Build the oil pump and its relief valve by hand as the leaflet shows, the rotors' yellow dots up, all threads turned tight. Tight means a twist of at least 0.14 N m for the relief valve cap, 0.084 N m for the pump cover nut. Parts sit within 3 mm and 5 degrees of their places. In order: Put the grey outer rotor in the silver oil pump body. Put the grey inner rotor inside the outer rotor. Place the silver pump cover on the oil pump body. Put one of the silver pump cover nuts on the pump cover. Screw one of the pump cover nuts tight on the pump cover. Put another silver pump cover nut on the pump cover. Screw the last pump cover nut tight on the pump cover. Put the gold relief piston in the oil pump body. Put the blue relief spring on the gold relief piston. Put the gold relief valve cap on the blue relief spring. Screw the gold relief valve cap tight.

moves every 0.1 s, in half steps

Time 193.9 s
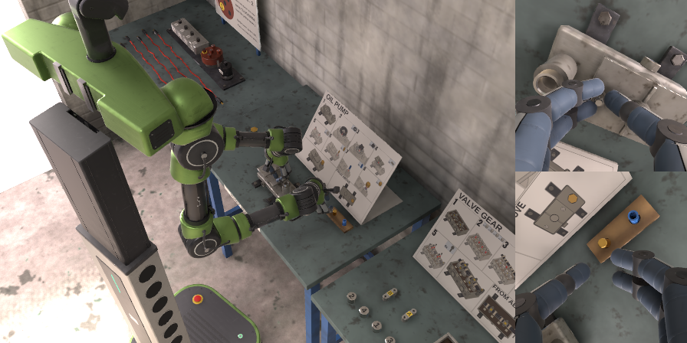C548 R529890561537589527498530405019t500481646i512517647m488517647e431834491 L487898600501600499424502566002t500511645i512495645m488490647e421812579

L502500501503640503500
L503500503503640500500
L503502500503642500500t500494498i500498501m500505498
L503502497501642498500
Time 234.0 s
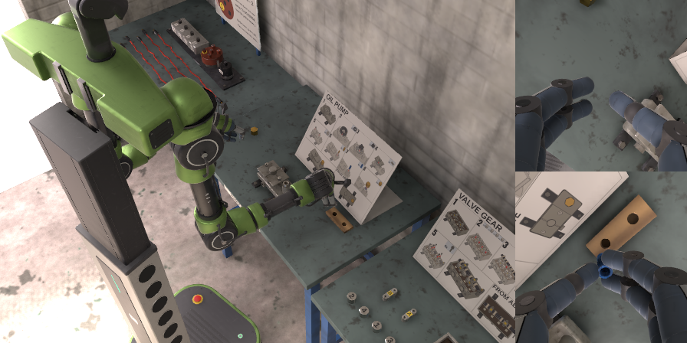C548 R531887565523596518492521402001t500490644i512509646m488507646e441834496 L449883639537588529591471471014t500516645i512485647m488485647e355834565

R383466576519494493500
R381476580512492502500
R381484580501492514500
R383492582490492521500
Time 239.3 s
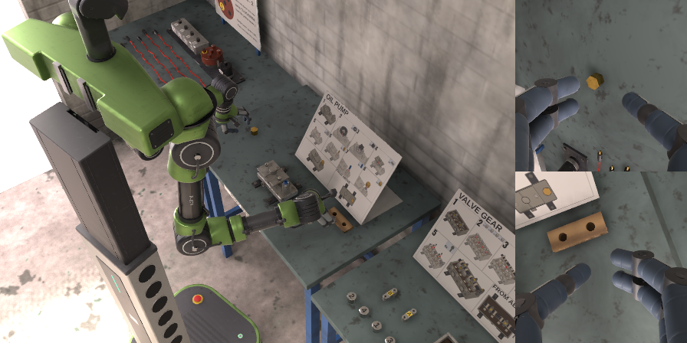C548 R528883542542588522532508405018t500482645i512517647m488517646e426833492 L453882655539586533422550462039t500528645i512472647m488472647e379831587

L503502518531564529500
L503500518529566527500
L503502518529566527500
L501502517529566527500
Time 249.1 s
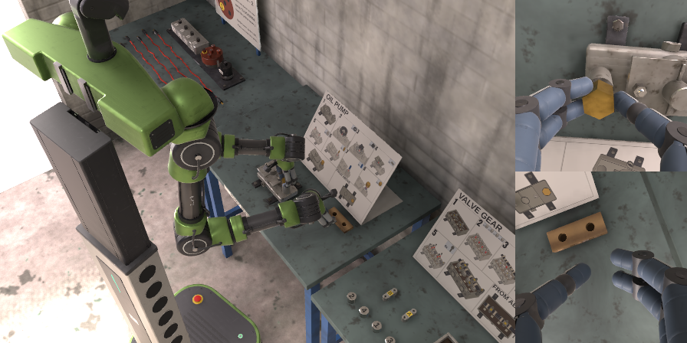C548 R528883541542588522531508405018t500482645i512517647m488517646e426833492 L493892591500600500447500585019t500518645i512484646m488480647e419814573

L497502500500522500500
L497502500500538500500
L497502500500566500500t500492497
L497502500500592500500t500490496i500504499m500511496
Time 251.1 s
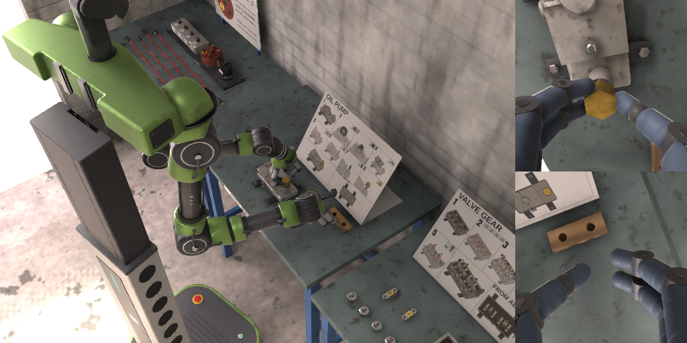C548 R528883542542588522531508405018t500482645i512517647m488517646e426833492 L494893592500600501596499529018t500519645i512486646m488482646e391829575

L495500493499454502500t500501500i500499500m500499500
L495500493499416502500t500502500i500498500m500498500
L495500493500382500500t500503500i500496500m500497500
L497500497500362500500t500503500i500495500m500495500
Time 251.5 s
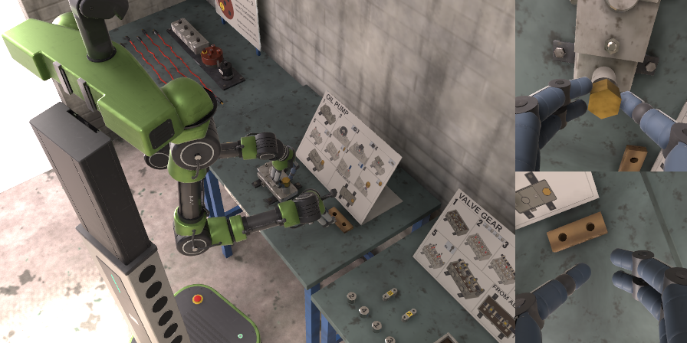C548 R528883541542588522531508405018t500482645i512517647m488517646e426833492 L493893590499600499575501566026t500525646i512483646m488479646e394828574

L498500499501352498500t500504499i500491500m500495500
L499498502504350498500
L499496502504350498500
L499494504504348498500
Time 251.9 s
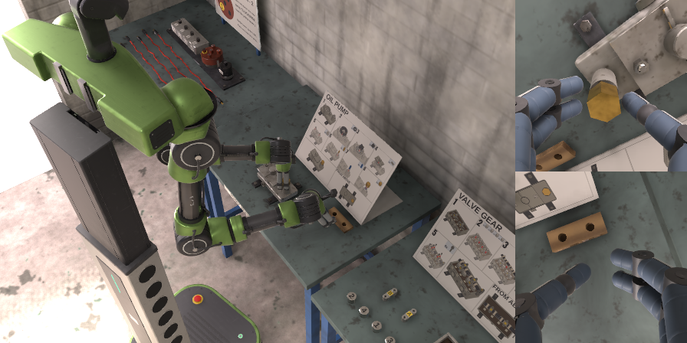C548 R528883541542588522531508405018t500482645i512517647m488517646e426833492 L494893590500600499504501600035t500528645i512475646m488475646e406823572

L499496502503348500500t500499500
L499496502503348500500
L496496502501350498500
L495494503500350494500
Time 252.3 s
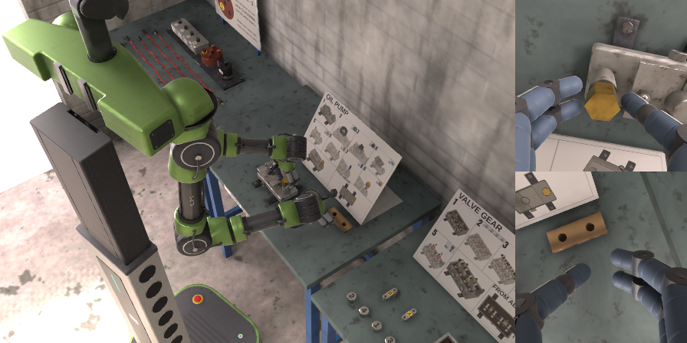C548 R528883541542588522531508405018t500482645i512517647m488517646e426833492 L494894590502600500430502571035t500527645i512475646m488475646e421812573

L493494502497350492500
L493496502495350490500
L493496502494350495500
L494496500491348498500
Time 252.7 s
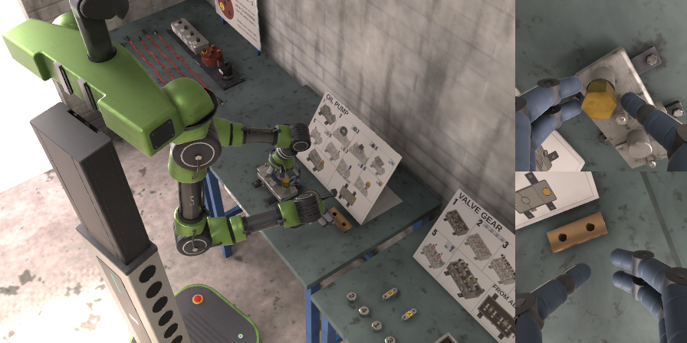C548 R528883542542588522531508405018t500482645i512517647m488517646e426833492 L494893590507600501400507499035t500527645i512475646m488475646e427807579

L497496500492348503500
L497498500491348508500
L497498500492350509500
L496498499492350509500
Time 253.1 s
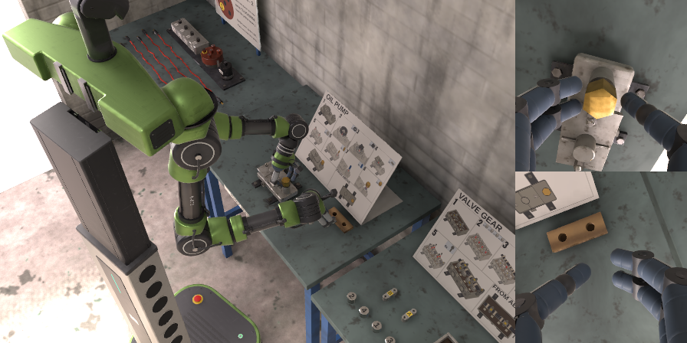C548 R528883542542588522531508405018t500482645i512517647m488517646e426833492 L494893591503600502433503426035t500527645i512475646m488475646e425807585

L496496499495350506500
L494496498495348503500
L494496498496348502500
L494498498496348499500
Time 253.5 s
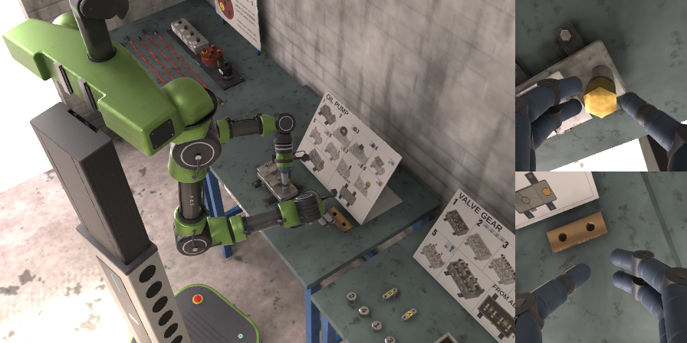C548 R528883542542588522531508405018t500482645i512517647m488517646e426833492 L494893591500600502497502400035t500527645i512475646m488475646e413817585

L494498498497350497500
L497498497498350499500
L497496497498350499500
L498496496500352497500
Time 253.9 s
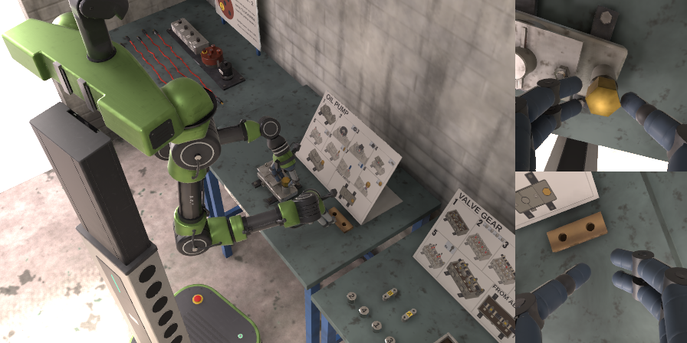C548 R528883542542588522531508405018t500482645i512517647m488517646e426833492 L494893591498600501578502437035t500527645i512475646m488475646e399825581

L500496497498386496500
L500496497500430494500
hold
hold
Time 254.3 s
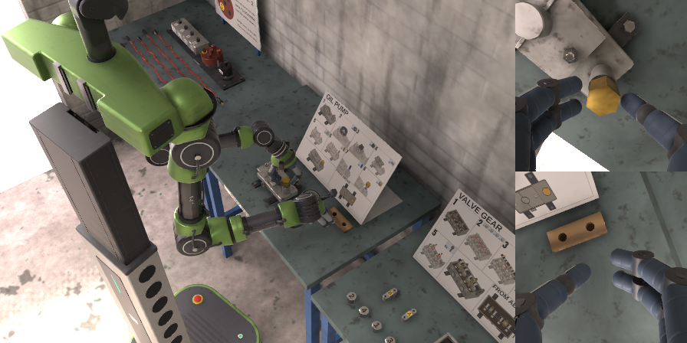C548 R528883541542588522531508405018t500482645i512517647m488517646e426833492 L494893591500600500596500472035t500527645i512475646m488475646e393828578

L498500499
hold
Lt500499500i500502500m500502500
L500498500500502500500t500496500i500504500m500504500
L502500501i500504500
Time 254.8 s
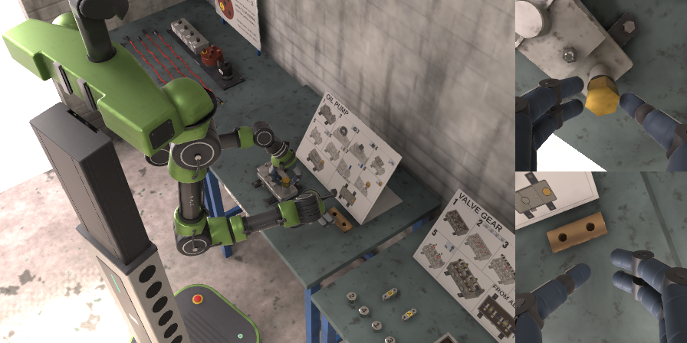C548 R528883542542588522531508405018t500482645i512517647m488517646e426833492 L494893591500600500596500473030t500525645i512477646m488477646e393828578

L503500503i500504500m500504500
L502500501500502500500t500497500i500504500m500504500
L500498500500504500500t500497500i500504500m500504500
L497498500500506500500t500497500i500501500m500499500
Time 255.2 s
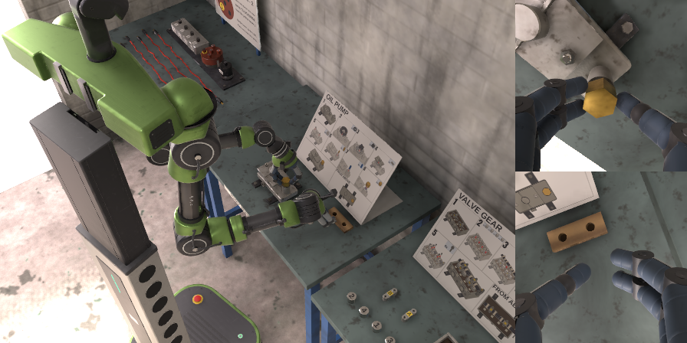C548 R528883542542588522531508405018t500482645i512517647m488517646e426833492 L495893591500600500596500471024t500521645i512480647m488480646e394828578

L497498500500540500500t500497501i500499500
L497500500500582500500t500500501i500501500m500501500
L497500500500620500500t500496499i500506499m500505499
L498500499498640499500t500494497i500507498m500507498
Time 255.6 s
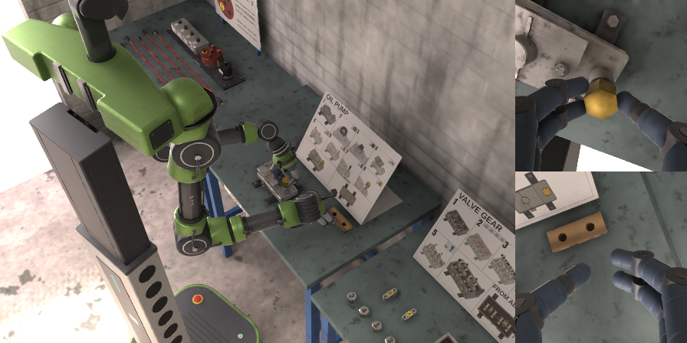C548 R528883541542588522531508405018t500482645i512517647m488517646e426833492 L494893591499600501576502434022t500521646i512482646m488481646e397826580

L498498499497648500500t500494498i500505499m500505499
L498496499497650500500t500494498i500503499m500505499
L497496497497652500500t500493498i500504499m500505499
L496496499498652499500t500491497m500506498
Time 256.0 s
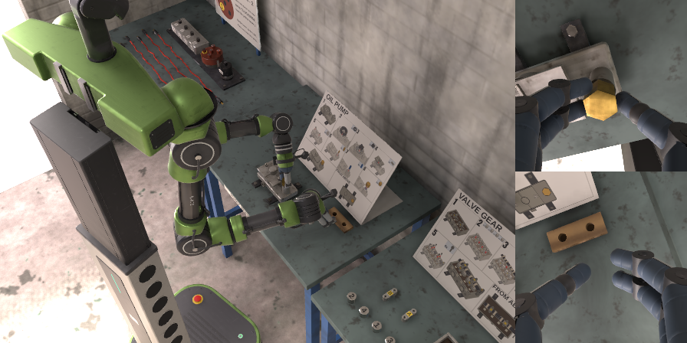C548 R528883541542588522531508405018t500482645i512517647m488517646e426833492 L495894591500600502505502400020t500521645i512484646m488482646e411819585

L496496499498652499500t500490496i500505498m500507497
L496496499500650497500t500489496i500506498m500508497
L494496500504650495500
L494494500506650492500i500505498
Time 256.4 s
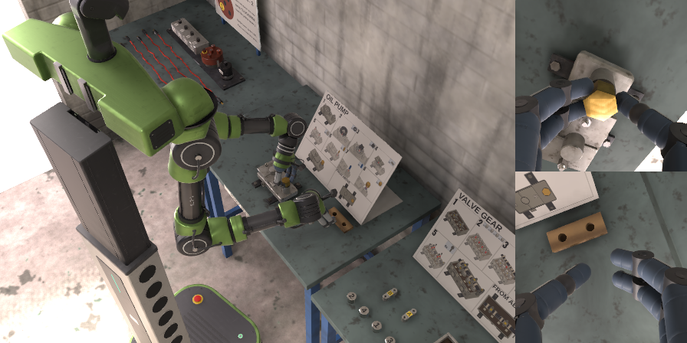C548 R528883541542588522531508405018t500482645i512517647m488517646e426833492 L494894591504600501431503428019t500520645i512485646m488483646e424808586

L494496500508652494500
L496496502508652497500
L497496503509652502500
L499496502508652506500
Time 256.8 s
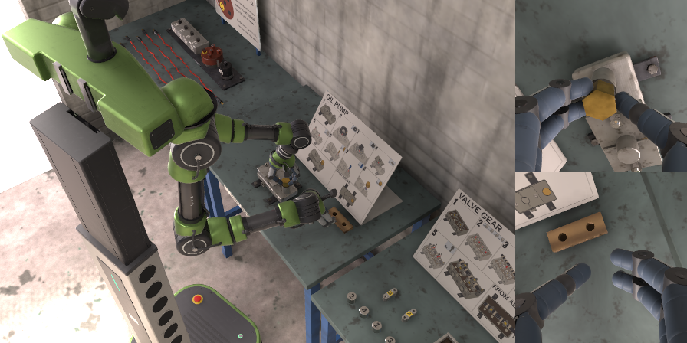C548 R528883541542588522531508405018t500482645i512517647m488517646e426833492 L494894591506600500400506500019t500520644i512484646m488482646e428805581

L500496503508652509500
L500496503507652511500
L500496503506652508500
L502496501505652504500
